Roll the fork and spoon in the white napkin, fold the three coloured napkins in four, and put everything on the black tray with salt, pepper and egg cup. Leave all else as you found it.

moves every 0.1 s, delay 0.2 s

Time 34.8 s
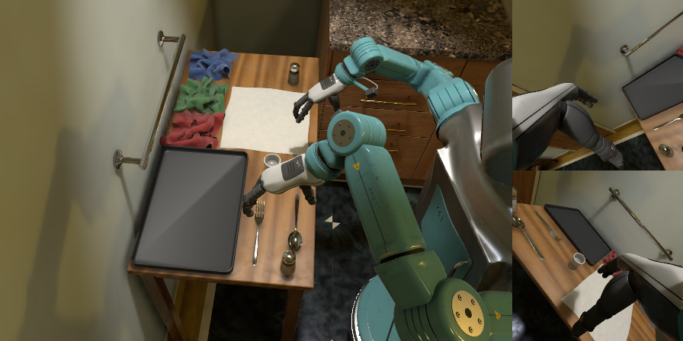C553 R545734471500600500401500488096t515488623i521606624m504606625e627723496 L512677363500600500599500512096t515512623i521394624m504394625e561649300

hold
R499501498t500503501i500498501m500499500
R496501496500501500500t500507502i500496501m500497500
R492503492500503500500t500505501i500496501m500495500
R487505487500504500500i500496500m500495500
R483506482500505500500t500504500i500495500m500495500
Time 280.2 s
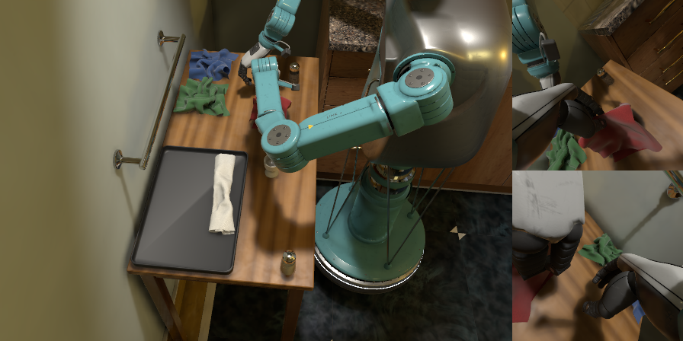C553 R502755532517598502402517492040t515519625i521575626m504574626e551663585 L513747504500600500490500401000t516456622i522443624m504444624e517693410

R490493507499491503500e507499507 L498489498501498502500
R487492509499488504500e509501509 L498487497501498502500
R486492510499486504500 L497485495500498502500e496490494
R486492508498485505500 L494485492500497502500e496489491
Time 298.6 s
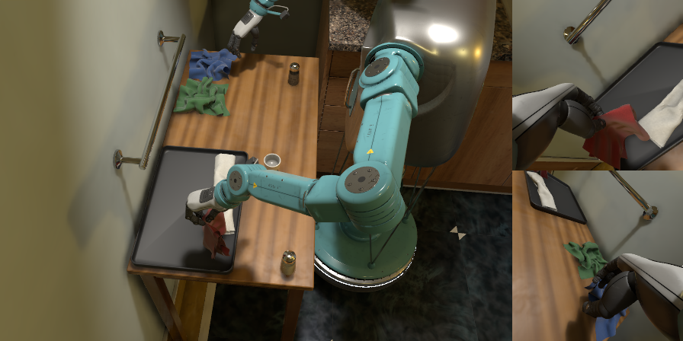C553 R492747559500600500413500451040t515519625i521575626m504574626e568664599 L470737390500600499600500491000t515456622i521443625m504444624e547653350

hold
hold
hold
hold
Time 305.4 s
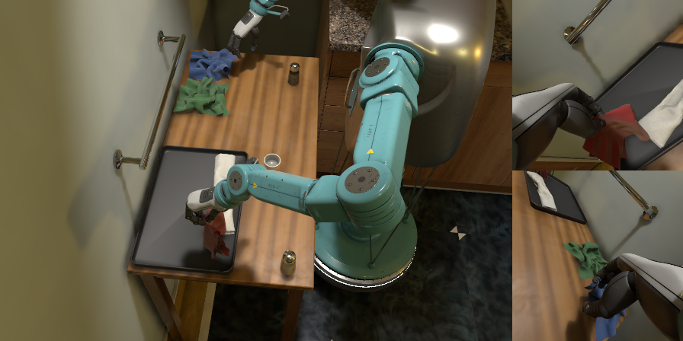C553 R492747559500600500413500451040t515519625i521575626m504574626e568664599 L470737390500600499600500491000t515456622i521443625m504444624e547653350

hold
hold
hold
hold
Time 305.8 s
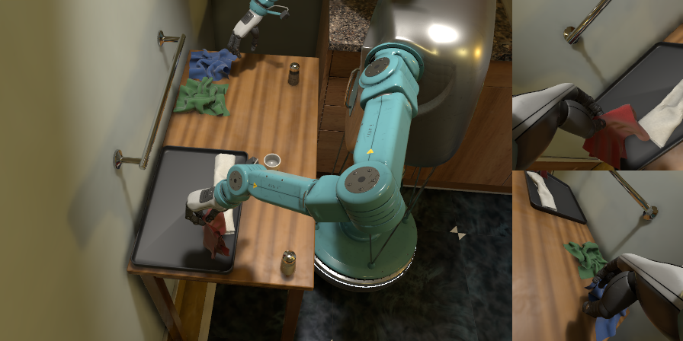C553 R492747559500600500413500451040t515519625i521575626m504574626e568664599 L470737390500600499600500491000t515456622i521443625m504444624e547653350

hold
hold
hold
hold
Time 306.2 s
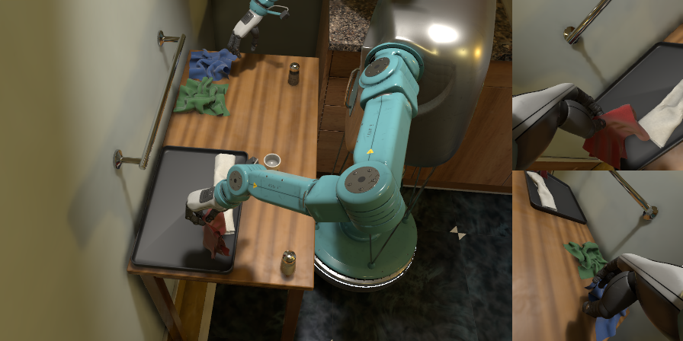C553 R492747559500600500413500451040t515519625i521575626m504574626e568664599 L470737390500600499600500491000t515456622i521443625m504444624e547653350

hold
hold
hold
hold
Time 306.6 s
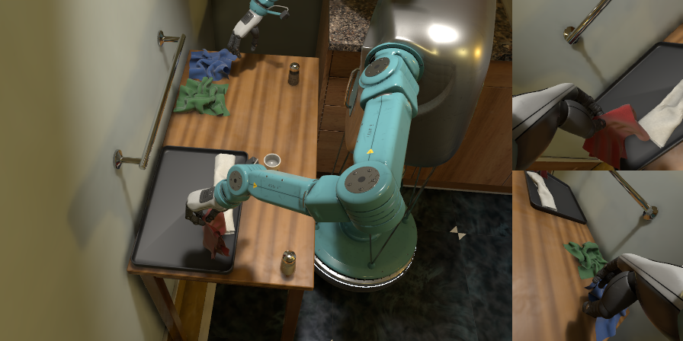C553 R492747559500600500413500451040t515519625i521575626m504574626e568664599 L470737390500600499600500491000t515456622i521443625m504444624e547653350

hold
hold
hold
hold
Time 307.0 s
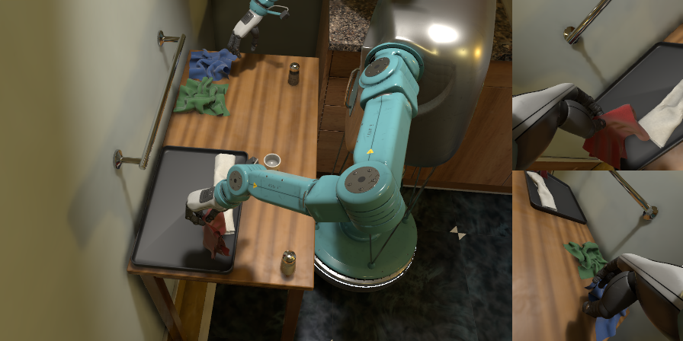C553 R492747559500600500413500451040t515519625i521575626m504574626e568664599 L470737390500600499600500491000t515456622i521443625m504444624e547653350

hold
hold
hold
hold
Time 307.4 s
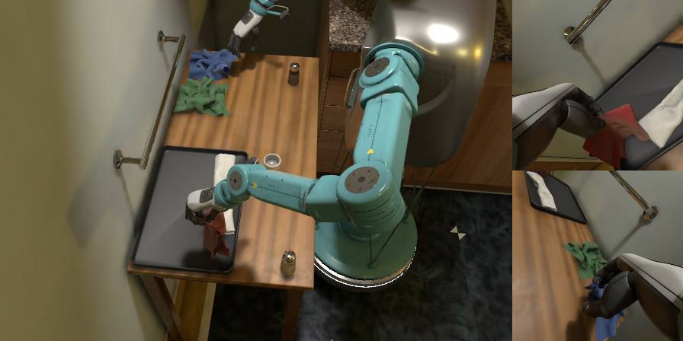C553 R492747559500600500413500451040t515519625i521575626m504574626e568664599 L470737390500600499600500491000t515456622i521443625m504444624e547653350

hold
hold
hold
hold
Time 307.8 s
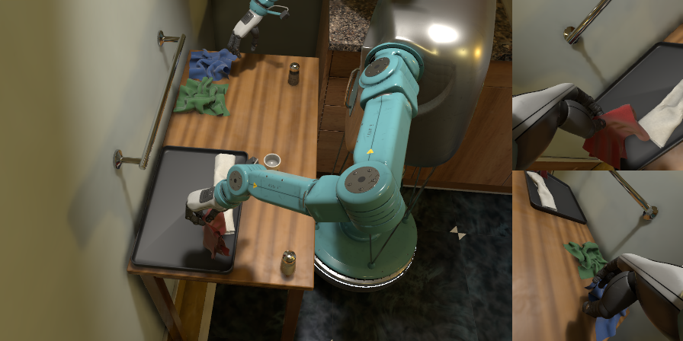C553 R492747559500600500413500451040t515519625i521575626m504574626e568664599 L470737390500600499600500491000t515456622i521443625m504444624e547653350

L498501500
L496502501501500500500
L492504502
L489506502
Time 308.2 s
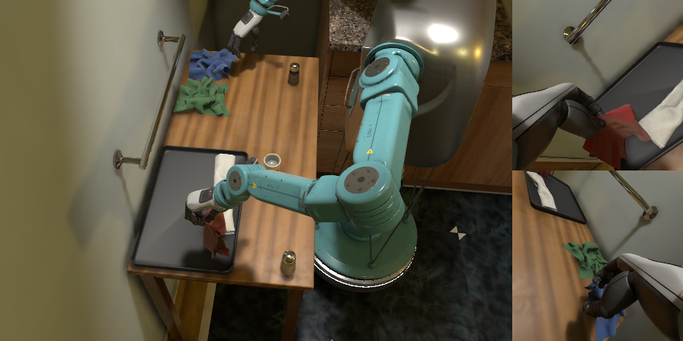C553 R492747559500600500413500451040t515519625i521575626m504574626e568664599 L470737390500600500600500491000t515456622i521443625m504444624e546654350

L486508502
L484508502500501500500
L482508502
L482508502
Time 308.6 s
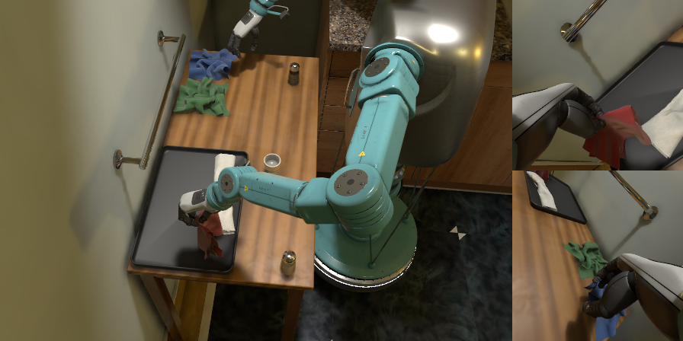C553 R492747559500600500413500451040t515519625i521575626m504574626e568664599 L465740391500600500600500491000t515456622i521443625m504444624e543657351

L482508502
L482507502
L482507502500500500500
L482507502
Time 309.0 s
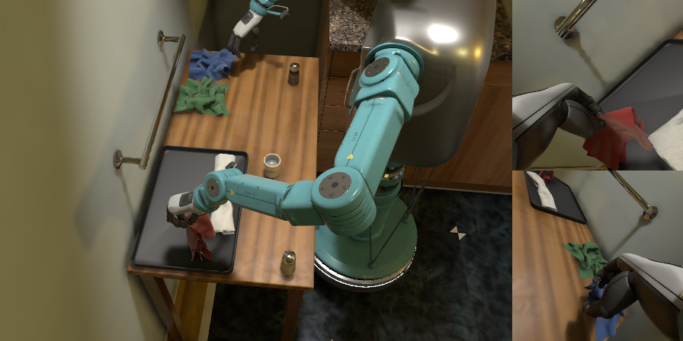C553 R492747559500600500413500451040t515519625i521575626m504574626e568664599 L457743391500600501600500490000t515456622i521443625m504444624e537661354

L482508502
L482508501
L483509501
L483510502
